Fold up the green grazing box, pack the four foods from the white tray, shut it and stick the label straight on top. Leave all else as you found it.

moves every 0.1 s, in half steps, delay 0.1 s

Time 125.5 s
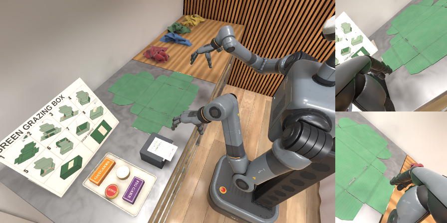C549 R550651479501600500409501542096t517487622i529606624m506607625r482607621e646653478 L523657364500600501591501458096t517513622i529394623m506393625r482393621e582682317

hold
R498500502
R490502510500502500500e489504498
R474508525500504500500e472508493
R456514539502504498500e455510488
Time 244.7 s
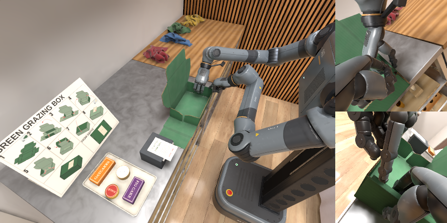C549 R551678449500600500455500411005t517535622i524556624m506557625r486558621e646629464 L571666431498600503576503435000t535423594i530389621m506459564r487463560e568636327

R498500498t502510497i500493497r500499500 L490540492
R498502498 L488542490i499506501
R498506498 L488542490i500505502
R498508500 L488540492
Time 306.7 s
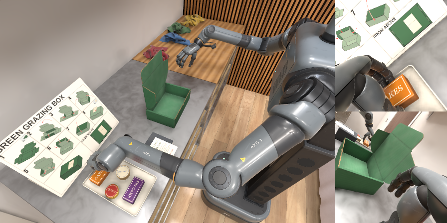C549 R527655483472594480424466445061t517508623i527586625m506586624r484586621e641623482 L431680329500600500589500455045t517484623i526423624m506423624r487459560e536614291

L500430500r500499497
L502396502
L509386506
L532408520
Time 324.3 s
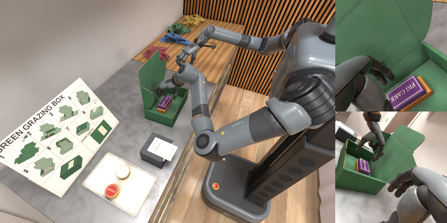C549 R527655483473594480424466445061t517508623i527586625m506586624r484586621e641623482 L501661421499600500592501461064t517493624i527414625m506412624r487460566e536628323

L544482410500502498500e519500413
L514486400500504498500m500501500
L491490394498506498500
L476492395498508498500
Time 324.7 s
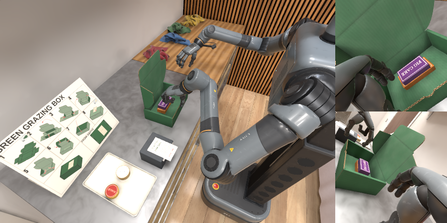C549 R527655483472594480424466445061t517508623i527586625m506586624r484586621e641623482 L507656399499600501591501458063t517493624i527414625m506414625r487460567e541627299

L470492394500508498500
L469490396500508500500e530442397
L465492399498508500500
L455494401498506500500
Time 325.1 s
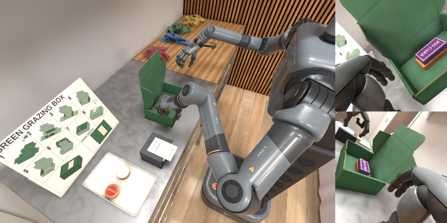C549 R527655483472594480424466445061t517508623i527586625m506586624r484586621e641623482 L501655379499600501588501453063t517493624i527414625m506414625r487460567e546619282

L446498406500506500500
L439502412500506500500
L435504412500504500500
L431504413500504500500
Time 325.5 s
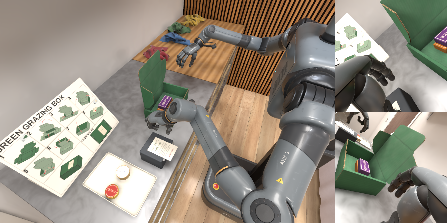C549 R527655483472594480424466445061t517508623i527586625m506586624r484586621e641623482 L490655359500600500586500449063t517493624i527414625m506414625r487460567e553605267

L431504415500506500500
L431504415e505446483
L432504417500504502500
L432504417500506502500
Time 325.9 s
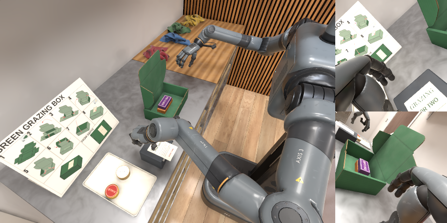C549 R527655483472594480424466445061t517508623i527586625m506586624r484586621e641623482 L475656341500600500584500446063t517493624i527414625m506414625r487460567e556593262

L431504415498506500500
L431504415498504500500
L434506417500504500500
L434504417500504500500
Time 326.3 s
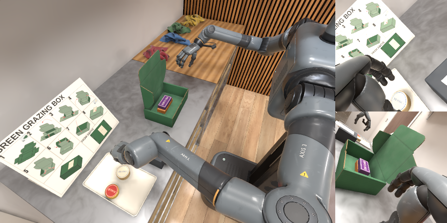C549 R527655483472594480424466445061t517508623i527586625m506586624r484586621e641623482 L461657323500600500582500442063t517493624i527414625m506414625r487460567e554587262

L431504415500506500500
L431506415498506500500
L450506436
L476502470
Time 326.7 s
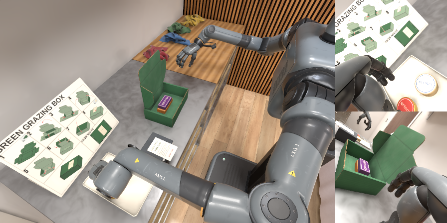C549 R527655483472594480424466445061t517508623i527586625m506586624r484586621e641623482 L446658305500600500579500439063t517493624i527414625m506414625r487460567e549591265

hold
L502498502500500502500
hold
hold
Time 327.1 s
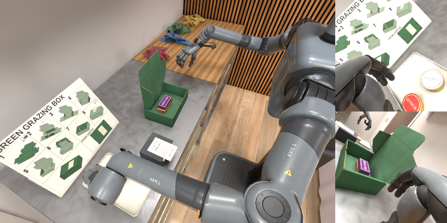C549 R527655483472594480424466445061t517508623i527586625m506586624r484586621e641623482 L445658303499600500579501439063t517493624i527414625m506414625r487460567e548593267

L500538500t500504500i501495500m500495500
L500572500500502498500
L500586502t500504500
L498578502
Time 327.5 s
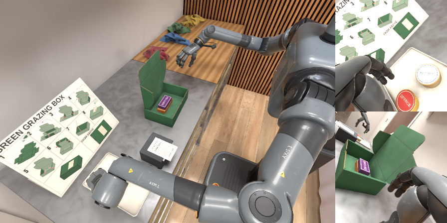C549 R527655483472594480424466445061t517508623i527586625m506586624r484586621e641623482 L444668303500600501579500438070t517496624i527410625m506410625r487460567e547597269

L502568500
L502548500498500502500
L502526500
L500508500
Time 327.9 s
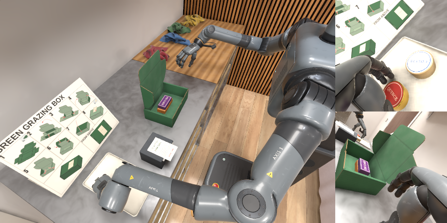C549 R527655483472594480424466445061t517508623i527586625m506586624r484586621e641623482 L444681304500600500579500438072t517497624i528410625m506409625r487460567e546606273

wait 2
Lt500497500i500501500m500503500
Lt500495500i500503500m500505500
hold
Lt500496500i500503500m500505500
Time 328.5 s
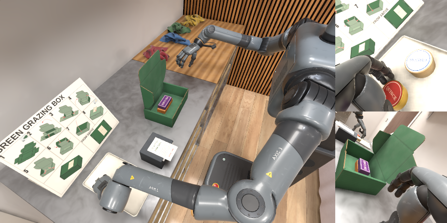C549 R527655483472594480424466445061t517508623i527586625m506586624r484586621e641623482 L444681304500600500579500438068t517495624i527411625m506411625r487460567e546606273

Lt500496500i500503500m500505500
Lt500496500i500503500m500505500
Lt500496500i500504500m500505500
Lt500496500m500505500
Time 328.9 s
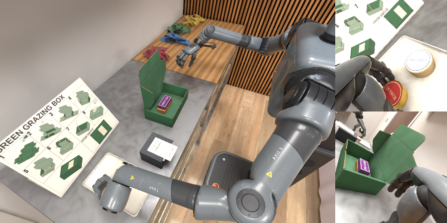C549 R527655483472594480424466445061t517508623i527586625m506586624r484586621e641623482 L444681304500600500579500438058t517490624i527414625m506417625r487460567e546606273

Lt500496500i500504500m500505500
Lt500496500i500504500m500505500
Lt500501500i500504500m500501500
Li500505500
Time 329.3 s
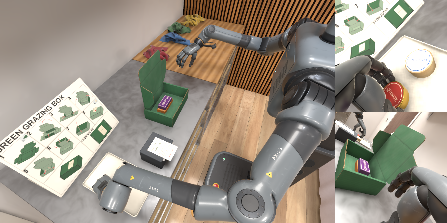C549 R527655483472594480424466445061t517508623i527586625m506586624r484586621e641623482 L444681304500600500579500438051t517487624i527419625m506422625r487460567e546606273

Li500505500
Li499506500
Lt500496500i500501500m500502500
Lt501490499i500502499m500505499r500500498
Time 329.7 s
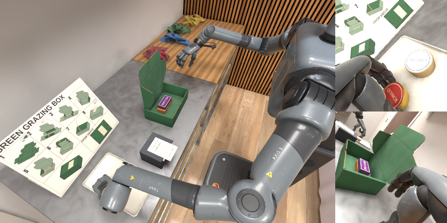C549 R527655483472594480424466445061t517508623i527586625m506586624r484586621e641623482 L444681304500600500579500438050t517489624i526423625m506422625r487460567e546606273

Lt501485499i500504499m500507498r500500497
Li500506499
Lt501486498i499508499m500508498r500500497
Lr500500497
hold
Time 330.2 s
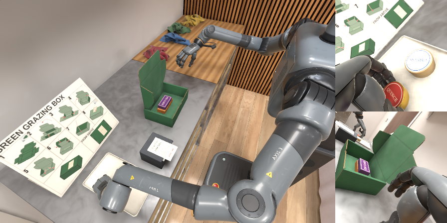C549 R527655483472594480424466445061t517508623i527586625m506586624r484586621e641623482 L444681304500600500579500438047t517487624i526423625m506423625r487460564e546606273

Lr500500497
hold
L500492500
L500454500r500499497
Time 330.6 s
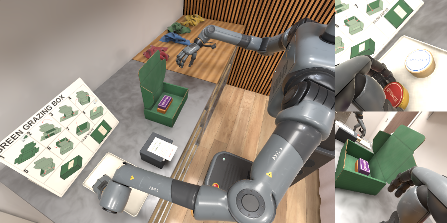C549 R527655483472594480424466445061t517508623i527586625m506586624r484586621e641623482 L444681304500600500579500438047t517487623i526423625m506424625r487459560e546606273

L500412500
L503392504e507436470
L510396512500504500500
L529424537500512498500r500499499
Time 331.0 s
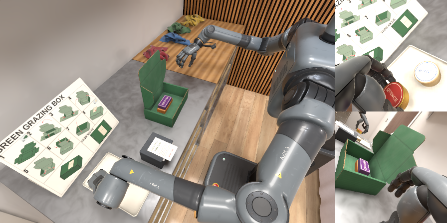C549 R527655483473594480424466445061t517508623i527586625m506586624r484586621e641623482 L445666304499600500579500438047t517487623i526423625m506424625r487459557e547597268

L549454564502518498500
L561480578502522498500
L566492583500524500500
L568498583500526500500
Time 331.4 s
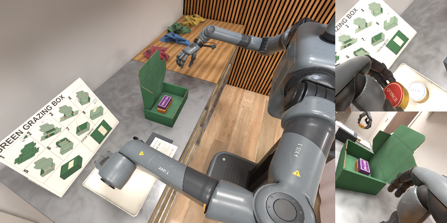C549 R527655483473594480424466445061t517508623i527586625m506586624r484586621e641623482 L454655315500600500571500429047t517487623i526423625m506424625r486458556e551589264

L566498583502526500500e505488495
L566500583502524500500
L567500585500524498500
L568500583500524498500
